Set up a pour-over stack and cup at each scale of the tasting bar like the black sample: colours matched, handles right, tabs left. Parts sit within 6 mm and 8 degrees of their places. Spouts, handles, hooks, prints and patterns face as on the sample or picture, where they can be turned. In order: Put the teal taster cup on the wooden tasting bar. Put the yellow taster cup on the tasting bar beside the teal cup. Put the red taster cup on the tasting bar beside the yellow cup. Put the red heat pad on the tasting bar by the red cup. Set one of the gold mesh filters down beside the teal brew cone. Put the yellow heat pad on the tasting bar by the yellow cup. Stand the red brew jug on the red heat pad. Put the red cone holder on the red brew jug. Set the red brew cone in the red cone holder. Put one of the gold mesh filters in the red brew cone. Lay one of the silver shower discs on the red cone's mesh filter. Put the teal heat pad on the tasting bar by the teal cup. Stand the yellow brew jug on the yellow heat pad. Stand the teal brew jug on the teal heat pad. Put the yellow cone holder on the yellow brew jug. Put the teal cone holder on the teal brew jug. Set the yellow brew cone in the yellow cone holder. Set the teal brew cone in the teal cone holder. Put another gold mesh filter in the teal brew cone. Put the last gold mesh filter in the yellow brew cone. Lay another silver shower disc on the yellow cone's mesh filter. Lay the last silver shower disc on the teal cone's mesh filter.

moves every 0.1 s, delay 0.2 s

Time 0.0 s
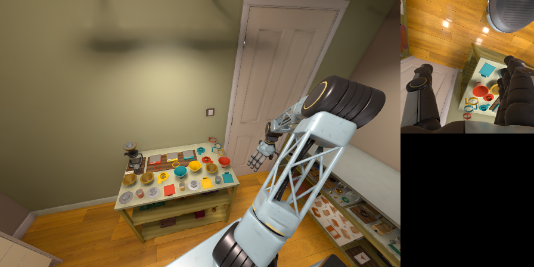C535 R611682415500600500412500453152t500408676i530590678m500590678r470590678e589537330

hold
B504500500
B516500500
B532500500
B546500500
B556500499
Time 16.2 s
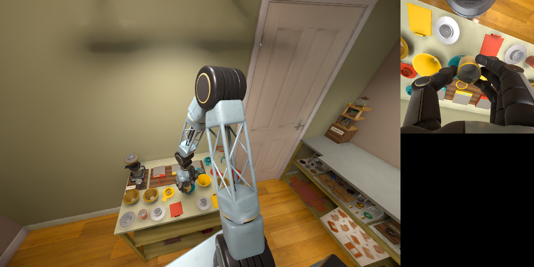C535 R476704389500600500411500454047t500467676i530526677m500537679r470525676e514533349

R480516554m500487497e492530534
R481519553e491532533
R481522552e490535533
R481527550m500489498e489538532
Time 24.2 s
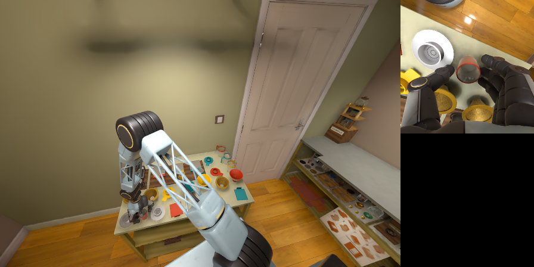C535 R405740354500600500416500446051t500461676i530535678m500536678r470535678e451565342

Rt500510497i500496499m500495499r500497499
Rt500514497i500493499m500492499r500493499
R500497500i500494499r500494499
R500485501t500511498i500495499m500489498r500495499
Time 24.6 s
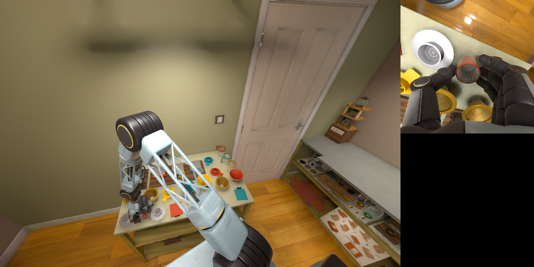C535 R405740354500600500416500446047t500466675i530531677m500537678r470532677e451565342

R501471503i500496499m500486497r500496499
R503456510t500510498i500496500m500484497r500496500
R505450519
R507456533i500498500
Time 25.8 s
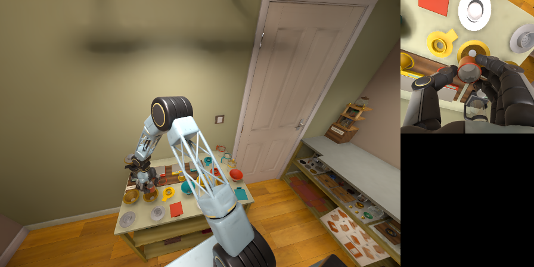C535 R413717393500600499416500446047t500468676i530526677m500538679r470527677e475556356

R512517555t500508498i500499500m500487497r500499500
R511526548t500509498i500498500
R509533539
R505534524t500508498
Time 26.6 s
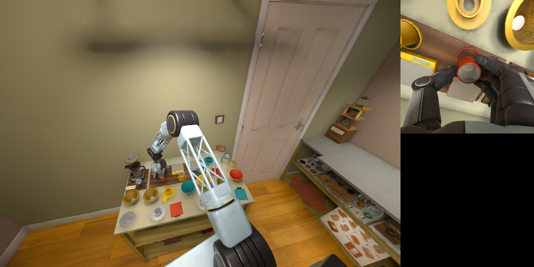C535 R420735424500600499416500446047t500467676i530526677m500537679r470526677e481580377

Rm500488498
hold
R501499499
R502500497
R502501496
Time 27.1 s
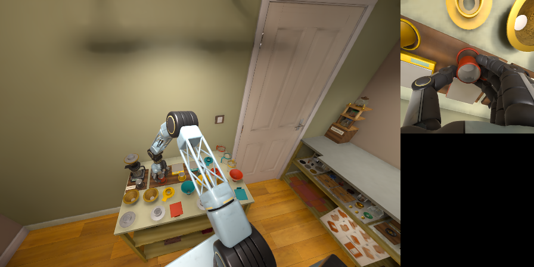C535 R420736424500600500416500446047t500467676i530526677m500537679r470527677e480579376

R502501495
R502502496
R502504497
R501506499
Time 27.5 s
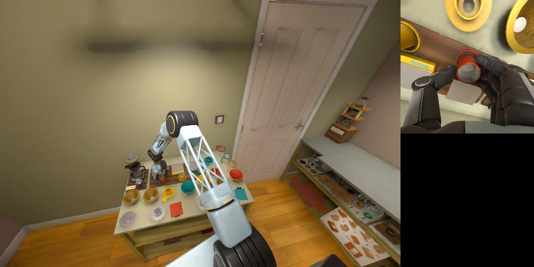C535 R421736423500600500416500446047t500467676i530526677m500537679r470527677e480578376

R500506500
R500499500
hold
hold
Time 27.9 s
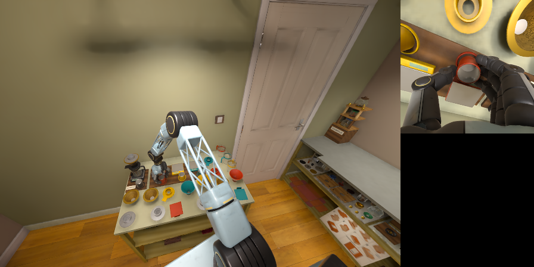C535 R421737422500600500416500446046t500467676i530526677m500536678r470527677e480579377

hold
hold
hold
Rt500505499m500491498
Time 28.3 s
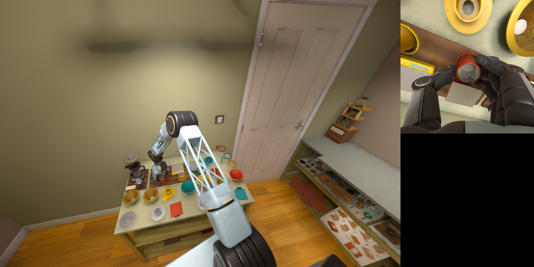C535 R421737422500600500416500446048t500466676i530526677m500537679r470527677e480579376

Rt500502499m500496499
Rt500499500m500501500
R500499500i500501500r500501500
Rt500499500i500502500m500501500r500502500
R500498500t500499500m500501500
R500494500t500498500i500503500m500502500r500503500
R500487500t500494500i500508501m500505500r500508501
R501480500t500491500i500512501m500508500r500512501
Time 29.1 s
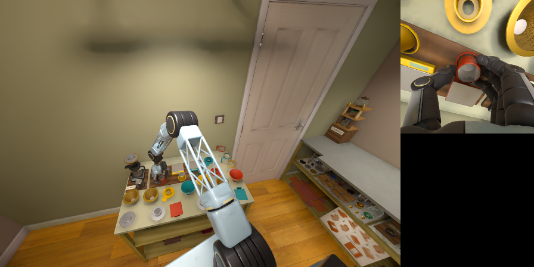C535 R421737422500600500416500446051t500465676i530528677m500539679r470529677e480578376

R501478500t500492500i500512501r500511501
R500484500m500503499r500508500
Ri500505500m500500499r500504500
Rm500498500
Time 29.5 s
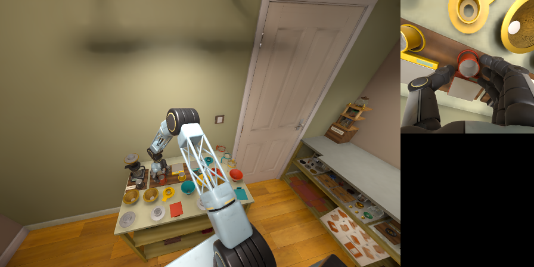C535 R421729423500600500416500446066t500457676i530540678m500546679r470540678e482573374

Rm500498500
Rm500498500
R503496495500499500500t500504500i500496500m500497500r500497500
R509491485t500507500i500493500m500494500r500493500
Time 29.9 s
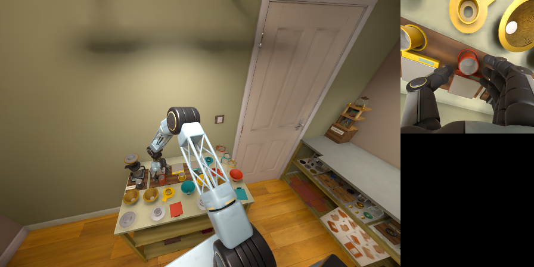C535 R421728422500600500416500446065t500456676i530543678m500544678r470543678e482573374

R515488476499495501500t500511500i500490500m500491500r500490500
R519492470499488502500t500512500i500488500m500489500r500489500
R521498469498482502500t500512500i500488500m500489500r500488500
R521502467498480502500t500512500i500488500m500488500r500488500
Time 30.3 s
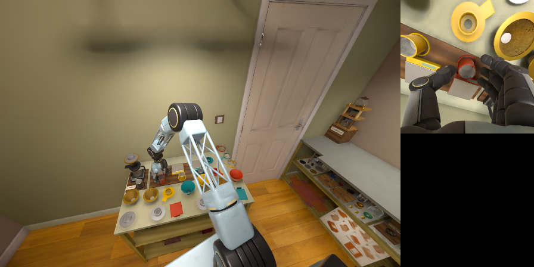C535 R426725414499600499420498440048t500465676i530533678m500536678r470533678e487566372

R520503467497480502500t500506500i500494500m500488500r500490500
R520504467497480502500t500506500i500495500m500495500r500495500
R521504469497481501500t500504500i500496500m500495500r500496500
R521504468497481501500t500503499i500498500m500499500r500499500
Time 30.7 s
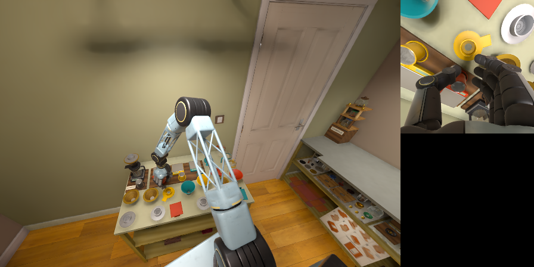C535 R434726401496600496440494420025t500475676i530523678m500523678r470521678e495562372

R520505467496481501500t500507498i500496499m500496499r500496499
R521506468496480501500t500501500i500499500m500499500r500499500
R520506468497480501500m500498500
R520506468497481501500
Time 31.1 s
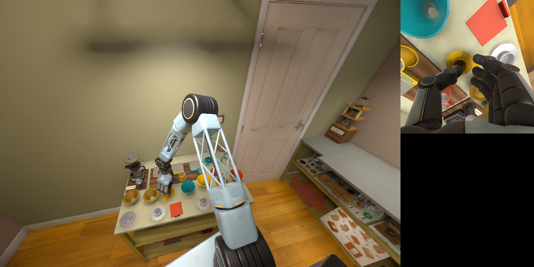C535 R443728387497600491465490407017t500480675i530519678m500520678r470519678e502560373

R520506467496481501500
R520507468496481500500
R520508468496480500500
R519508468497480500500
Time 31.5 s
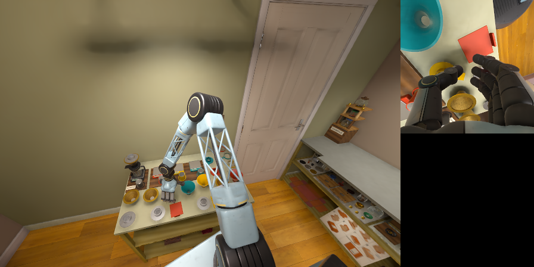C535 R451730374499599486491486401018t500478676i530520678m500520678r470519678e506560374

R519509469497481500500
R518509470497482499500
R515510474497484499500
R511510481497487499500
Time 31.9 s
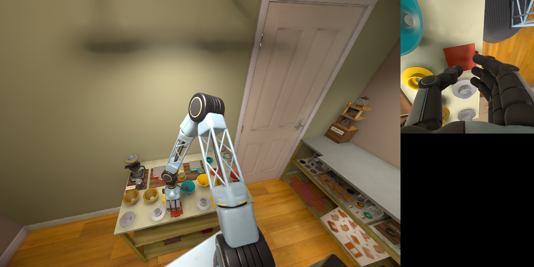C535 R458734361503598482518482403018t500478676i530520678m500520678r470519678e506561375

R507508489498492499500
hold
R501501498
R500500500500500500500
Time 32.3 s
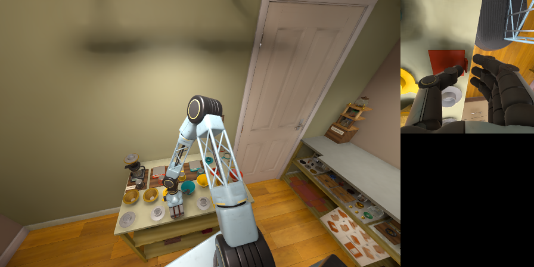C535 R462737356506598480530479407018t500478676i530520678m500520678r470519678e505563376

hold
R499501500
R497506497
R495511495
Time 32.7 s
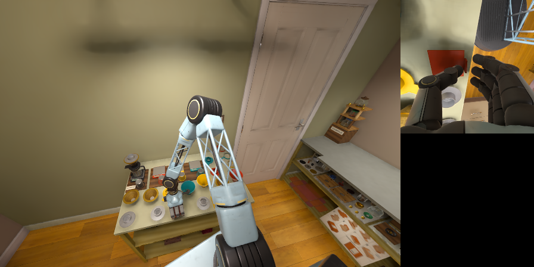C535 R462737356506598480530479407018t500478676i530520678m500520678r470519678e505564376

R496514496
R499514499
R500509500
hold
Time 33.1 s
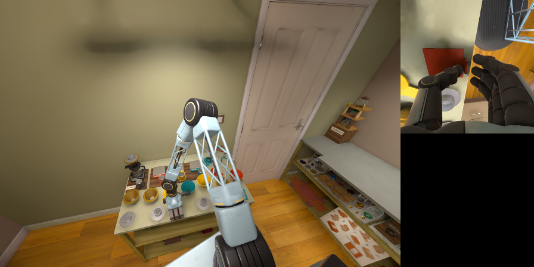C535 R461742355507598480530479407018t500478676i530520678m500520678r470519678e500568378

R500500500
hold
hold
R500501500
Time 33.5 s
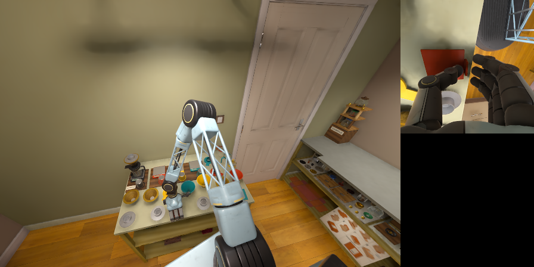C535 R461743354506598480530479407018t500478676i530520678m500520678r470519678e499568378

R500503500
R500505500
R500506500
R500500500
R500499499
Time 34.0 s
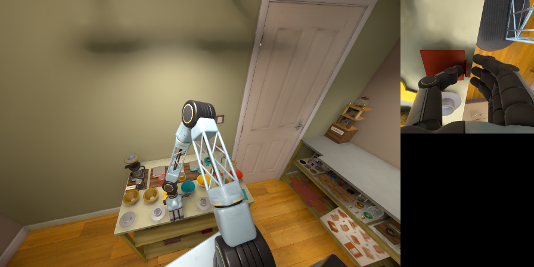C535 R461744355506598480530479407017t500479675i530520678m500520678r470519678e498569378

hold
hold
hold
hold
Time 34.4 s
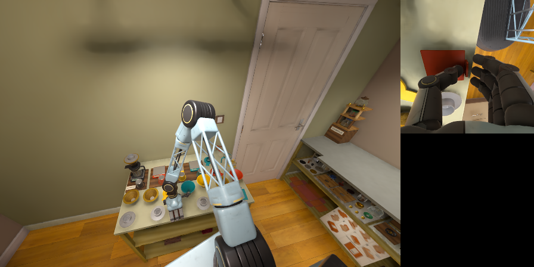C535 R460744354506598480530479407017t500479676i530520678m500520678r470519678e498569378

hold
R500501500
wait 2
Rt500501500m500483493
Rt500515497
Rt500525490m500483493
Rm500484492
Rt500519491
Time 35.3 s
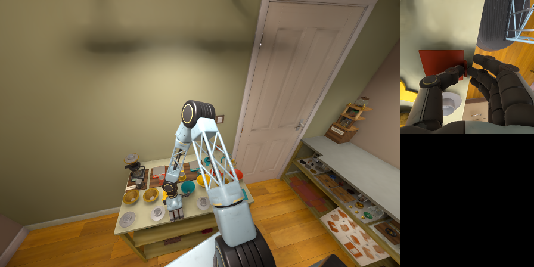C535 R461744354506598480530479407001t500485675i530520678m500509674r470519678e498569378

R500500500t500517492m500483491
hold
hold
Rt500516492m500482491
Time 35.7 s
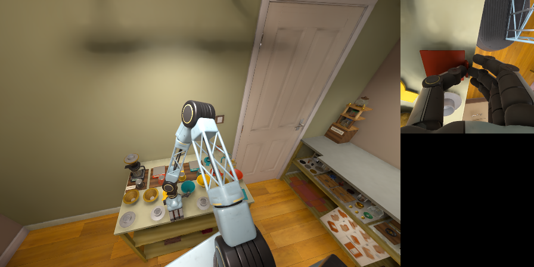C535 R461745354506598480530479407000t500488674i530520678m500511674r470519678e498569378

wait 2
R500487500500504500500
R500472500500509500500
R500456502500514500500
R499449503500517500500
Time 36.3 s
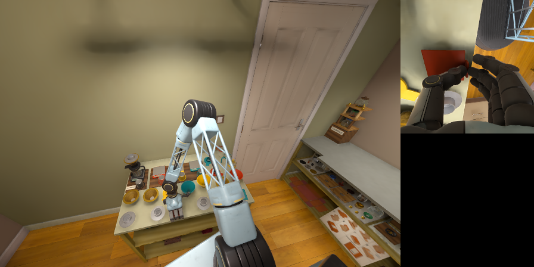C535 R460739355505598480525479405000t500488674i530520678m500511674r470519678e502565376

R496446507500518500500
R492448511499519500500
R484461522499519500500
R476476534499519500500
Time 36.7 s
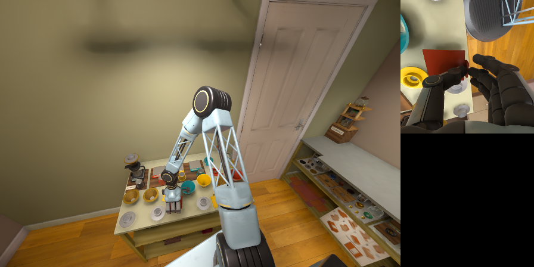C535 R459718357500598480501480402000t500488674i530520678m500511674r470519678e515550367

R469490542499518500500
R467497545499519501500
R468500545500519501500
R468500545500519500500
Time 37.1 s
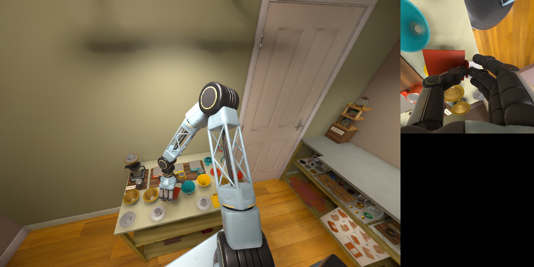C535 R447712373495598479475479405000t500488674i530520678m500511674r470519678e517551369

R467500545501518500500
R467501545501518500500
R467500546501519501500
R468500545500519501500
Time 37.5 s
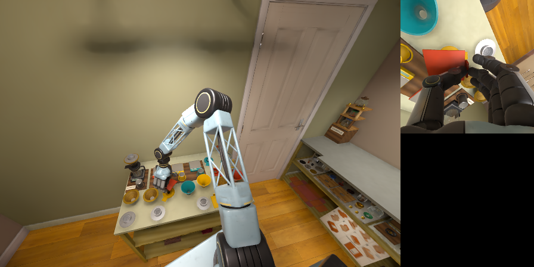C535 R434712391490598481452479415000t500488674i530520678m500511674r470519678e512558373

R467500545501519501500
R467501545501518500500
R467500545501518500500
R468500545501519500500
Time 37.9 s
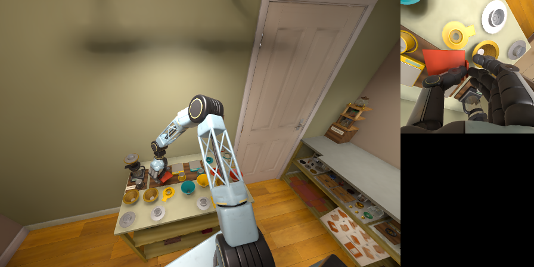C535 R420712409485598484431479431000t500488674i530520678m500511674r470519678e504566378

R468500544501519500500
R467502544501519501500
R468508544501518501500
R470516541501518500500
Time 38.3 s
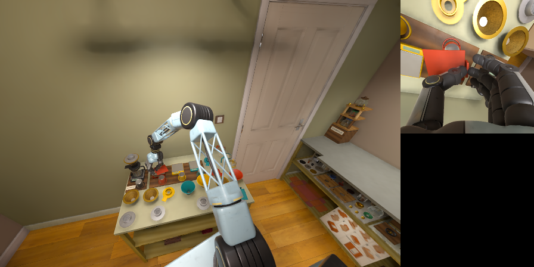C535 R407713428482598489415479451000t500488674i530520678m500511674r470519678e494575380

R475527533501518500500
R482536524501517500500
R491536513501512501500
R496529506
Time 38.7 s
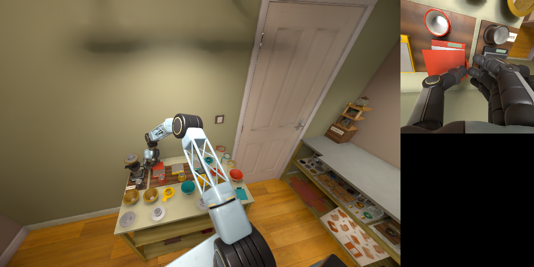C535 R397722442480598493406479474000t500488674i530520678m500511674r470519678e483590383

R500516501502502500500
hold
R500500499501500500500
hold
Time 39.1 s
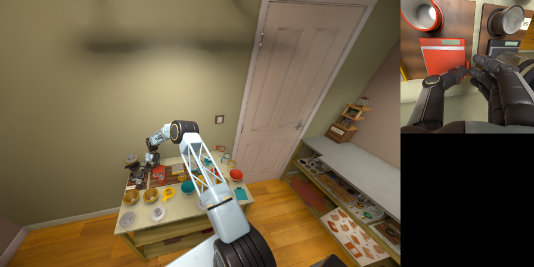C535 R396730443480598495404479479000t500488674i530520678m500511674r470519678e481595384

hold
R501500500
R501501501500499500500
R501503502
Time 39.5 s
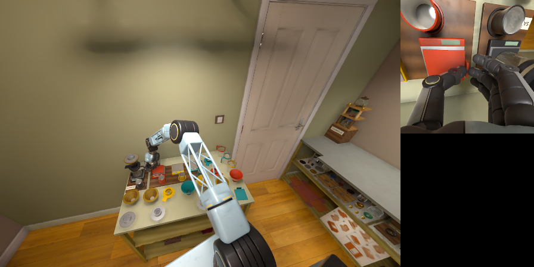C535 R396730443480598496405479479000t500488674i530520678m500511674r470519678e481595384

R501505501
R500506500
R500506500
R500506500
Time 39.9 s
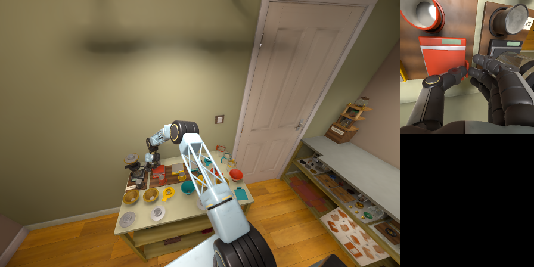C535 R396732444480598495405479478000t500488674i530520678m500511674r470519678e481597385

R500505500
R500505500
R500506500
R500507499
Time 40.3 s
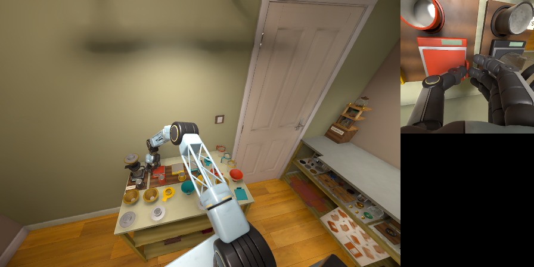C535 R396734444480598495405479478000t500488674i530520678m500511674r470519678e480598385

R500506499
R500505500
R501504500
R500500500
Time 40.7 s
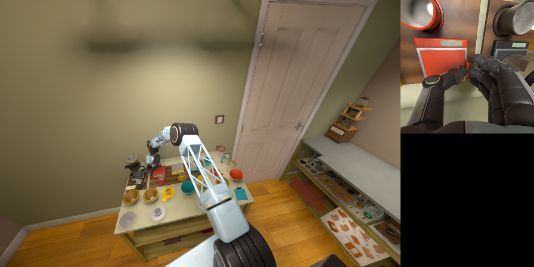C535 R396737444480598495405479478000t500488674i530520678m500511674r470519678e480600385

hold
R500500500
hold
hold
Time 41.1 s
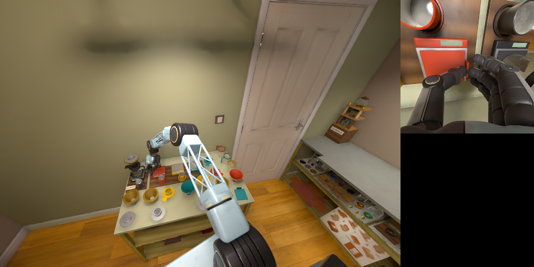C535 R396737444480598495405479478000t500488674i530520678m500511674r470519678e480600385

hold
Rt500503497m500496497
Rt500486499m500508499
Rt500489497
Rt500489496m500508498
Rt500491501m500507502
